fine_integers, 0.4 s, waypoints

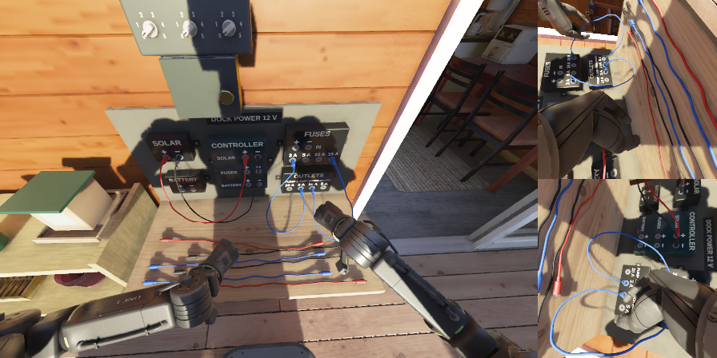R 451 -205 153, 51 -47 -72, 68 73 0, 12, tips 12 22 104, 13 57 105, 5 37 62, -9 34 55, -18 32 50. L 388 116 93, 58 38 -72, -56 83 -1, 12, tips 12 -22 104, 13 -56 105, 6 -37 62, -8 -33 56, -18 -33 50. Base. Camera 133 -5 654, 70 -4 -71, -6 -100 0
45055,-20464,15252,8867,22370,-3520,1229,1220,2184,10427,1282,5693,10518,548,3653,6231,-874,3402,5537,-1835,3242,4991,38827,11606,9299,-7026,22904,2744,1227,1219,-2168,10435,1269,-5615,10544,562,-3695,6219,-838,-3342,5573,-1795,-3303,5012,0,0,0

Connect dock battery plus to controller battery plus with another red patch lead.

44042,-18727,6262,13045,20581,-5343,1221,1229,2178,10420,1235,5733,10497,544,3662,6250,-878,3373,5542,-1808,3245,5004,45254,28654,5250,-13376,20446,5374,1240,1215,-2171,10438,1254,-5632,10542,560,-3701,6172,-842,-3336,5575,-1757,-3316,4970,1,2,0
